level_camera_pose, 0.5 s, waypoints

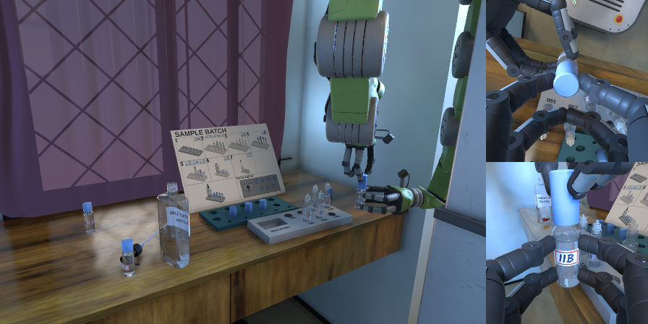R 367 356 934, -99 0 -14, -14 0 99, 18, tips 18 -16 145, 18 17 146, -18 17 145, -18 -16 146. L 345 283 945, 0 100 0, -70 0 -71, 16, tips 19 15 145, 18 -17 146, -18 -5 141, -18 5 141. Base. Camera 1206, 0 25 97, 100 -1 0
R592589483401500486486500599018t500500500i500500500m500500500r500500500 L586571486500600500430500429016t500500500i500500500m500500500r500500500 B500500500

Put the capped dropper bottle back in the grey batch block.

R592589483401500485485500599003t500531482i500455469m500456470r500545469 L591571487500600500406500535001t500463474i500552459m500538469r500464470 B500501500
